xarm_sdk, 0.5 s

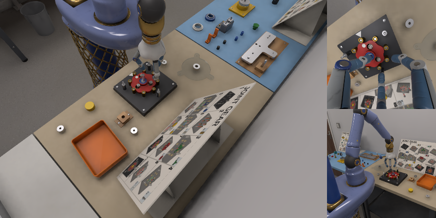R 393 -89 956, -3 0 -100, 85 53 -2, 54, tips 0 -34 146, 30 17 147, -31 17 147. Base. Camera 736 -418 1517, -30 37 -88, 73 68 3
arm.set_servo_cartesian([393.0, -89.0, 956.0, -178.7, -0.7, 121.9])
arm.set_gripper_position(320)
arm.move_thumb(0.0, -34.2, 146.3)
arm.move_index(30.1, 17.3, 146.5)
arm.move_middle(-30.7, 17.4, 147.0)
base.move(0.0, 0.0, 0.0)

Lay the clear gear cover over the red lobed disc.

arm.set_servo_cartesian([441.0, 25.7, 948.3, -179.0, -0.8, 121.4])
arm.set_gripper_position(314)
arm.move_thumb(0.0, -34.0, 146.3)
arm.move_index(29.7, 17.3, 146.6)
arm.move_middle(-30.9, 17.5, 147.2)
base.move(0.0, 0.1, 0.0)
